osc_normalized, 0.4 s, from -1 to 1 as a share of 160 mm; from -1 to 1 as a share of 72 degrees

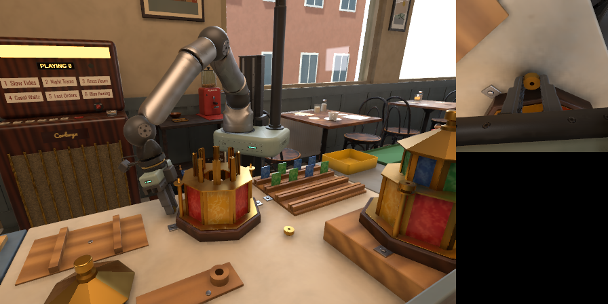R 625 72 12, -10 25 -96, -93 -37 0, 22. Base. Camera 1059 485 362, -84 -45 -32, -46 89 -2

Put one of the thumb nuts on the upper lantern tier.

[-0.001, 0.001, 0.373, 0.000, 0.000, 0.000, 1.00, 0.000, 0.000, 0.000]
